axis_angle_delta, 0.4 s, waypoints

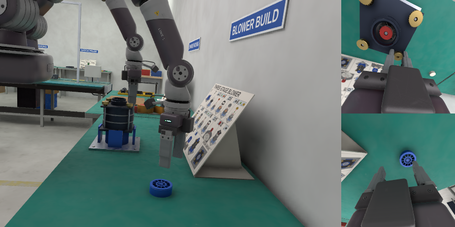R 455 -368 86, -1 0 -100, -71 -70 0, 77. L 441 43 175, 0 0 -100, 13 99 0, 24. Base. Camera 188 -964 326, 38 91 -18, 92 -37 9

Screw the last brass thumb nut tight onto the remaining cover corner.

right position: 0.0 0.0 0.0; rotation: -0.05 -0.13 -0.99 0.3
left position: 0.0 0.0 0.1; rotation: 0.00 0.00 1.00 25.1; gripper: 3.9
base: 0.0 0.0 0.1
